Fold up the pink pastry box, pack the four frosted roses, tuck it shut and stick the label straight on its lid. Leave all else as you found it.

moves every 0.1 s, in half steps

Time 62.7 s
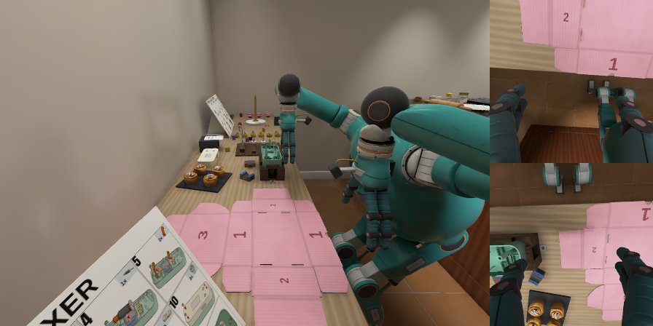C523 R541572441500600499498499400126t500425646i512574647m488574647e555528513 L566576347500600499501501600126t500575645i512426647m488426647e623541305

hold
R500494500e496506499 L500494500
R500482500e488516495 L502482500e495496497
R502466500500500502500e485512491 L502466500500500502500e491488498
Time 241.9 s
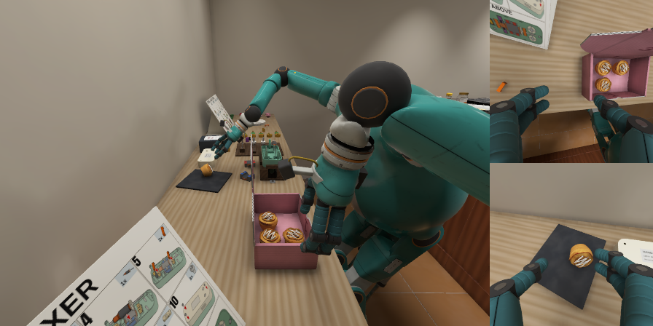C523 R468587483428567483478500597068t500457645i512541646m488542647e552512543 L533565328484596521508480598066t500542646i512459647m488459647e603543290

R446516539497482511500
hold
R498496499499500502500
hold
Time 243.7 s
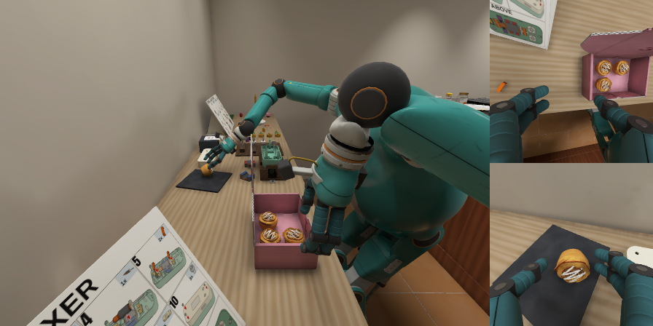C523 R460600485423560478473500596068t500457645i512541646m488542647e549527545 L532565327484596521508480598066t500542646i512459647m488459647e602544290

R491536498e493538496
R489530499e498538500
R494520500e498526499
R500510500e500510500
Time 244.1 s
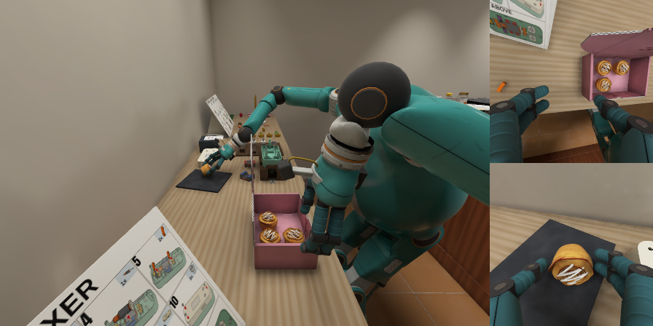C523 R459607485423560478473500596068t500457645i512541646m488542647e548535544 L532565328484596521508480598066t500542646i512459647m488459647e602543290

Re500500500
hold
hold
hold
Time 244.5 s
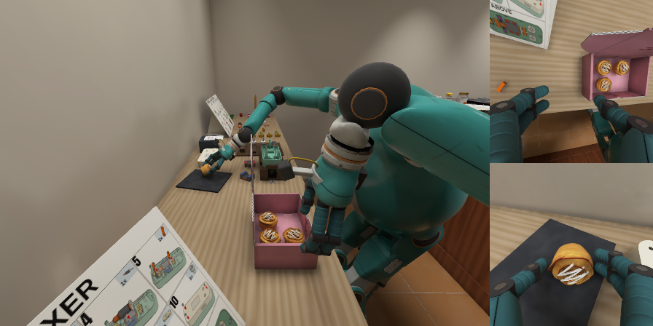C523 R459607485423560478473500596068t500457645i512541646m488542647e548535544 L533565327484596521508480598066t500542646i512459647m488459647e602543290

hold
hold
R500500502
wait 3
Rt500508500i500494500m500493500
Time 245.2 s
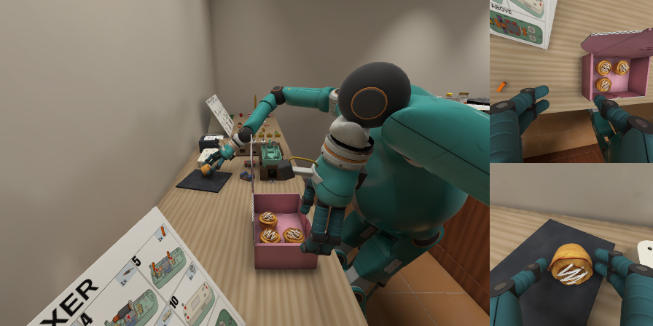C523 R459607485423560478473500596068t500457645i512541646m488542647e548534545 L532565327484596521508480598066t500542646i512459647m488459647e602543290

hold
Rt500508500i500494500m500493500
Rt500507500i500495500m500494500
Ri500495500m500494500
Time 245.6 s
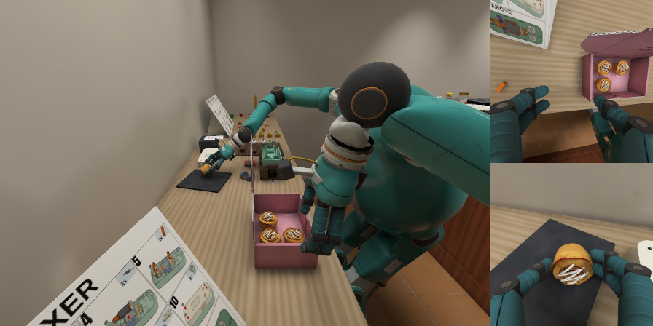C523 R459607485423560478473500596053t500465645i512535646m488535647e548534545 L532565328484596521508480598066t500542646i512459647m488459647e602543290

Ri500495500m500494500
Ri500496500
hold
hold
R500484500
